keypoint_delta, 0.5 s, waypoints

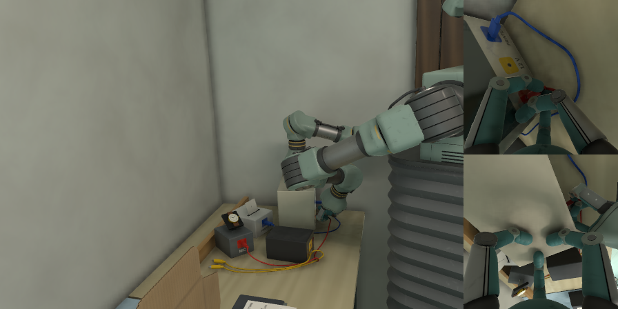R 202 478 1369, -2 100 1, 31 1 -95, 27, tips 0 -23 131, 16 8 130, -22 8 130. L 290 592 1355, -23 82 53, 87 42 -27, 15, tips 0 -27 99, 10 2 129, -7 6 127. Base. Camera 625, -2 24 97, 100 8 0

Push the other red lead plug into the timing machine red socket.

R510516499504501505507500494t500500504i507506506m503504504 L480501506482494503502502496t500501499i495497500m503493502 B500500500
